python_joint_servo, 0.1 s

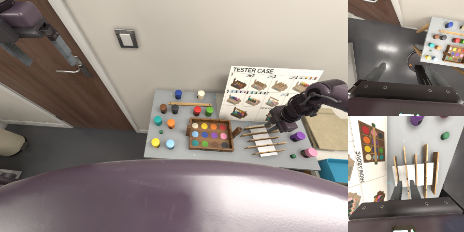R joints 96 79 -127 94 -58 -1 7, 386 -475 95, 0 1 -100, -99 -12 0, 20. L joints -10 139 22 108 -77 48 128, 421 332 473, 0 0 -100, 0 -100 0, 110. Torso joints 883. Base. Head 0 62. Camera 119 -1 725, 47 0 -88, 0 -100 0
right.servo_j([1.671, 1.381, -2.218, 1.633, -1.020, -0.009, 0.126])
right.gripper.move(0.020)
left.servo_j([-0.166, 2.432, 0.390, 1.887, -1.351, 0.833, 2.238])
left.gripper.move(0.110)
torso.move(0.883)
base.move(0.000, 0.000, 0.000)
head.move(0.000, 1.083)

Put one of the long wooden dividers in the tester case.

right.servo_j([1.629, 1.359, -2.227, 1.619, -0.971, -0.014, 0.131])
left.servo_j([-0.167, 2.433, 0.390, 1.886, -1.350, 0.833, 2.238])
head.move(0.002, 1.081)
